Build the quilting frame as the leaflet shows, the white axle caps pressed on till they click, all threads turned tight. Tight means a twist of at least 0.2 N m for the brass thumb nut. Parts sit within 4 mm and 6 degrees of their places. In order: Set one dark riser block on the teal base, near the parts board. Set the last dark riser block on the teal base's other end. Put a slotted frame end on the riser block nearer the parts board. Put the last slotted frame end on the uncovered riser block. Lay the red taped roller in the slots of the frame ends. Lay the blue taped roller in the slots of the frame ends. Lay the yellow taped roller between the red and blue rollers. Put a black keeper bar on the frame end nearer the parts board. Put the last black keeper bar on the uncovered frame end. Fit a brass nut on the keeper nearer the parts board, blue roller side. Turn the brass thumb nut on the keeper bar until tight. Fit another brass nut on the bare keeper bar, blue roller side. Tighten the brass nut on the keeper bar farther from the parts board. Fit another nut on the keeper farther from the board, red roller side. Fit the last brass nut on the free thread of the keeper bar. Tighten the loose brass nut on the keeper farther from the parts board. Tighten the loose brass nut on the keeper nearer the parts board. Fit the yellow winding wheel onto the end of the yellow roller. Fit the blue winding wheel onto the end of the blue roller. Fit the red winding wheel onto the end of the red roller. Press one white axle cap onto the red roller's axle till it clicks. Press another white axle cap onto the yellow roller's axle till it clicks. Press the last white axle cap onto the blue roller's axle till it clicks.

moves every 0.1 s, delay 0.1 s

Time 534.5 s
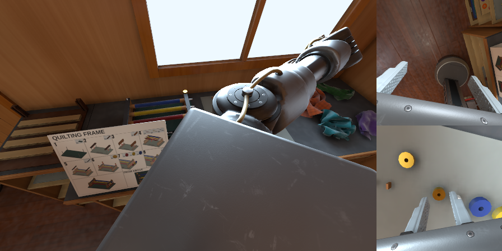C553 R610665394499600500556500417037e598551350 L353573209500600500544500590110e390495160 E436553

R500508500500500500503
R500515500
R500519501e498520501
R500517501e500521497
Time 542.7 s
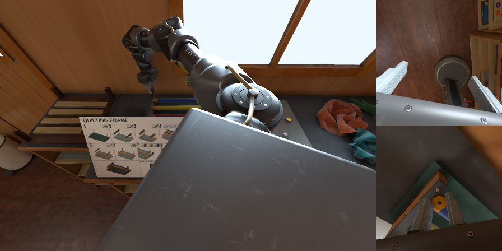C553 R445641421500600500558500581024e486554379 L353573209500600500544500590110e390495160 E436553

R498501502
R500502500
R500504500
R500506500
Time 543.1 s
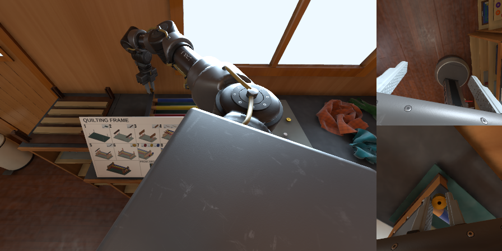C553 R444642422500600500558500581024e482555377 L353573209500600500544500590110e390495160 E436553

R500506500
hold
hold
hold
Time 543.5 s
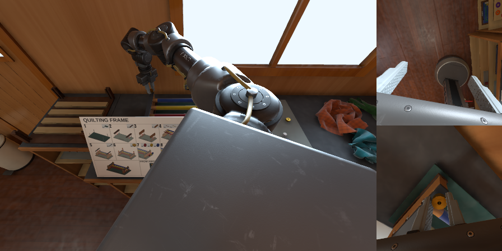C552 R444643423500600501558499581024e482556378 L353573209500600501544500590110e390496160 E436553

R502504500
R503502500
R502501501
R501502502
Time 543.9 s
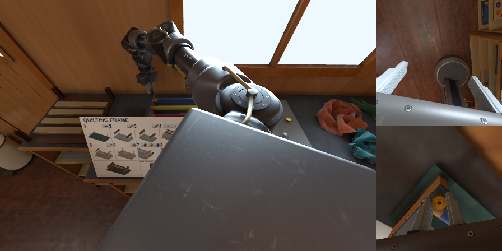C553 R444642423499600501558500581024e483555378 L353574209500600500544500590110e391496160 E436553

R499502502
R498502501
R497503500
R497503498
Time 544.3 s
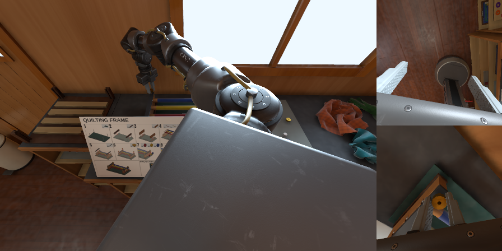C553 R444642423500600500558500581024e481556377 L353573209500600500544500590110e390496160 E436553

R498503497
R500503497
R502501498
R503500498
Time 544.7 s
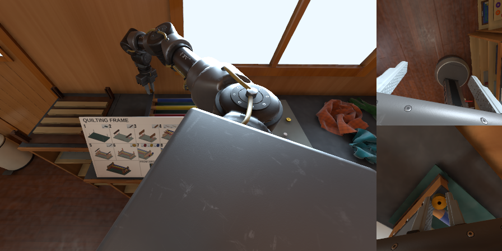C553 R443643422500600501558499581024e482556377 L353573209500600500544500590110e390495159 E436553

R503500499
R501500500
R501501500
hold
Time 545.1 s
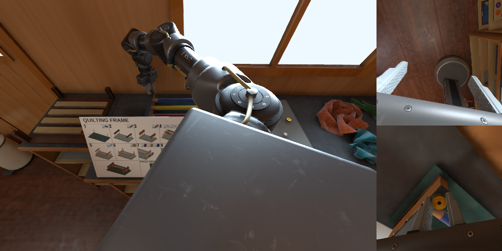C553 R444644422500600500558500581024e482556377 L353573209500600500544500590110e390495160 E436553

R501501500
hold
hold
hold
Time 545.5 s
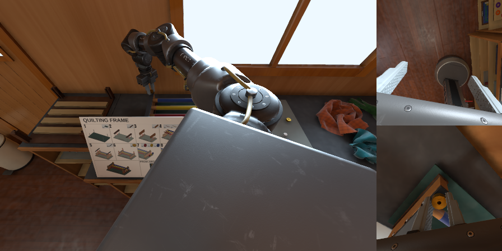C553 R444644422500600500558500581024e482557377 L353573209500600500544500590110e391495160 E436553

R501501500
R501503500
R501503500
R501503500500503500500
R501503500500522500500
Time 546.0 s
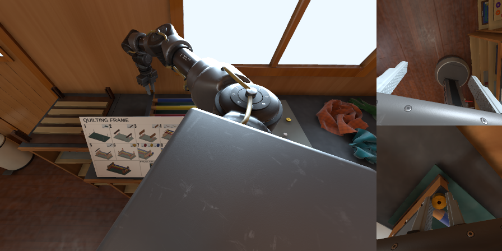C553 R444645423500600500559500581023e482557377 L353573209500600500544500590110e390496160 E436553

R501503500500542500500e495507498
R501503501500555500500e495506498
R501503501500558500500e497503500
R501503501500560500500e499501501
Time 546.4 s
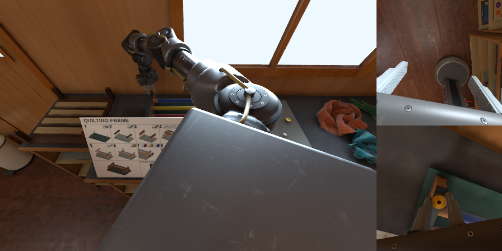C552 R444645422499600500593500538023e481559376 L353574209500600500544500590110e390496160 E436553

R501503501500560500500e499501501
R501503501500560500500e499501501
R501503501500559500500e501502500
R501503501500558500500e500502500
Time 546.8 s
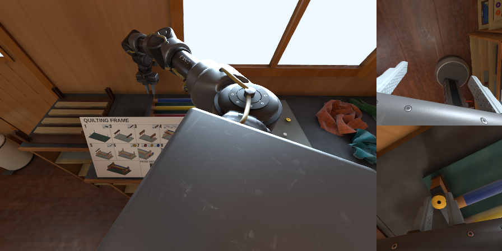C552 R444645423500600500595501468023e481559376 L353574209500600500544500590110e390496160 E436553

R502503501499559500500e499500500
R502503501500560500500
R502503501500559500500e501502500
R502503500500558500500e500502501
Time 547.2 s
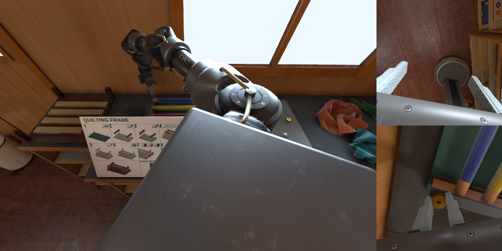C552 R444645423500600500543500410023e480558376 L353573209500600500544500590110e391495160 E436553

R502502500500558500500e501500502
R502502500500559500500e500502501
R502502500500559500500e500502501
R502502500500559500500e500501501
